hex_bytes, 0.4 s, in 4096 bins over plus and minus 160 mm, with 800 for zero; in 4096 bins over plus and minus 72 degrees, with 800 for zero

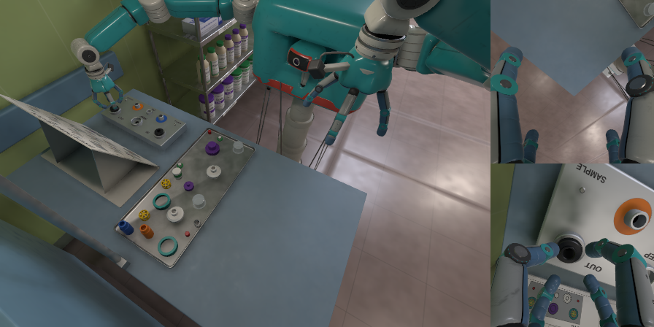R -524 642 764, 0 100 -1, 62 0 -79, 43, tips 0 -28 123, 28 0 123, 0 28 123, -29 0 123. L 198 299 339, 0 100 0, -85 1 52, 126, tips 0 73 123, 73 0 123, 0 -73 123, -73 0 123. Base. Camera 1578, 3 81 59, 100 -3 0

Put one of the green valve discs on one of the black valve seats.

8E9C747187F58057DAC3F8008378007C98008018007D080083E8007FB800800800800800800000800800800800800800800800800800800800800800800
